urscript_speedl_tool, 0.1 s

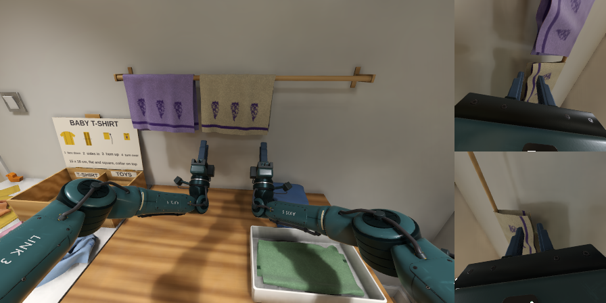R 130 256 579, 7 -67 74, 6 74 67, 27. L -84 255 596, 7 -67 74, -7 -75 -66, 27. Base. Head 5 25. Camera 1324, 0 42 91, 100 0 0

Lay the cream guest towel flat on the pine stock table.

speedl(in_tool([-0.007, 0.007, 0.070, 0.13, 0.01, 0.00]), a=5) # right
rq_move(192) # right
speedl(in_tool([-0.003, 0.021, 0.061, 0.00, 0.00, 0.00]), a=5) # left
rq_move(192) # left
set_base([0.000, 0.000, 0.00])
set_head([0.00, 0.00])
